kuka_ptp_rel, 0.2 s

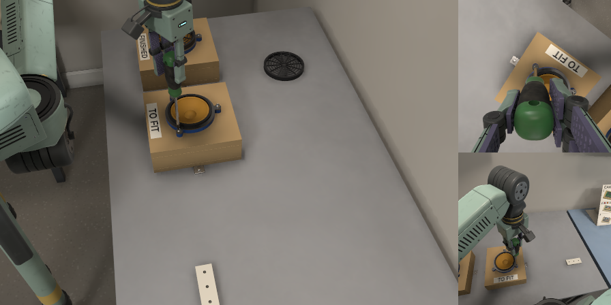R joints -64 120 47 120 41 106 99, 490 -62 262, 0 0 -100, -11 99 0, 31. Torso joints 619. Base. Camera 124 -688 873, 40 50 -77, 78 -63 0

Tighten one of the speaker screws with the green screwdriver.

PTP_REL {A1 -0.05, A2 -0.08, A3 -0.10, A4 0.24, A5 0.16, A6 -0.10, A7 -25.05}
GRIP(18.2)
SET_torso({t1 1.4})
